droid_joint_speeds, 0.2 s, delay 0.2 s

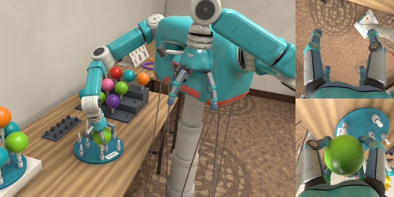R joints 56 28 -77 70 -102 87 -17, 401 -189 889, -33 -14 -93, -31 -92 25, 81, tips 0 -49 123, 49 0 123, 0 45 123, -46 0 123. L joints 78 69 -43 98 -79 116 -41, 440 331 1324, 0 0 -100, 0 -100 0, 126, tips 0 73 123, 73 0 123, 0 -73 123, -73 0 123. Torso joints 629. Base. Camera 934 735 1602, -59 -68 -43, -78 62 7

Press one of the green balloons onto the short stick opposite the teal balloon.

[-0.02, -0.03, -0.02, -0.07, -0.02, -0.04, -0.04, 0.47, 0.000, 0.000, 0.000, 0.000, 0.000, 0.000, 0.000, 0.000, 0.000, 0.000, 0.000, 0.000, 0.00, 0.00, 0.00, 0.00, 0.00, 0.00, 0.00, 0.00, 0.000, 0.000, 0.000, 0.000, 0.000, 0.000, 0.000, 0.000, 0.000, 0.000, 0.000, 0.000, 0.000, 0.000, 0.000, 0.00]
